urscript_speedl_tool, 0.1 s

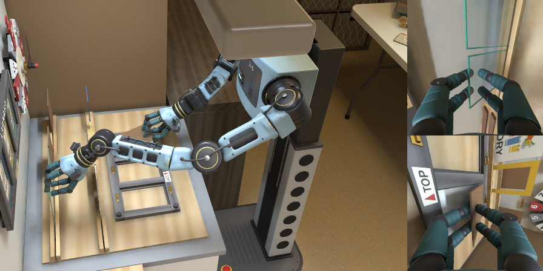R -136 1155 1345, -79 57 -21, -56 -82 -13, 1, tips 19 -10 129, 19 7 130, -19 8 128, -19 -9 130. L -390 1085 994, -71 68 -18, 66 74 16, 6, tips 19 12 130, 19 -10 130, -19 -10 130, -19 13 131. Base. Camera 1233, 4 65 76, 100 -6 0

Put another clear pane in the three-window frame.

speedl(in_tool([-0.003, -0.002, 0.013, 0.39, -0.03, -0.02]), a=5) # right
rq_move(222) # right
set_thumb([0.000, -0.051, 0.005]) # right
set_index([0.000, 0.068, 0.006]) # right
set_middle([0.000, 0.049, 0.010]) # right
set_ring([0.000, -0.065, 0.002]) # right
speedl(in_tool([0.002, 0.009, -0.067, -0.23, 0.00, 0.00]), a=5) # left
rq_move(255) # left
set_thumb([0.000, 0.000, 0.000]) # left
set_index([0.000, 0.000, 0.000]) # left
set_middle([0.000, 0.000, 0.000]) # left
set_ring([0.000, 0.000, 0.000]) # left
set_base([0.000, 0.000, 0.00])
